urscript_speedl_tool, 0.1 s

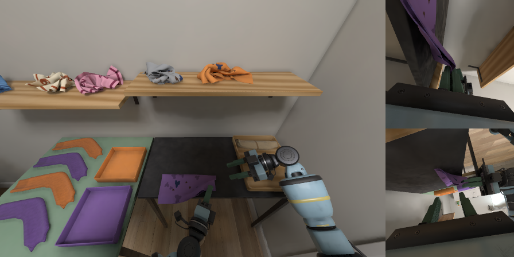R 163 498 285, -87 49 1, -2 -1 -100, 45. L 71 544 229, 39 3 92, 1 -100 2, 3. Base. Head 0 42. Camera 608, 0 67 74, 100 0 0

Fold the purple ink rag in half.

speedl(in_tool([0.000, 0.000, 0.000, 0.00, 0.00, 0.00]), a=5) # right
rq_move(151) # right
speedl(in_tool([0.059, 0.061, 0.050, 0.45, 0.19, -0.19]), a=5) # left
rq_move(246) # left
set_base([0.000, 0.000, 0.00])
set_head([0.00, 0.00])
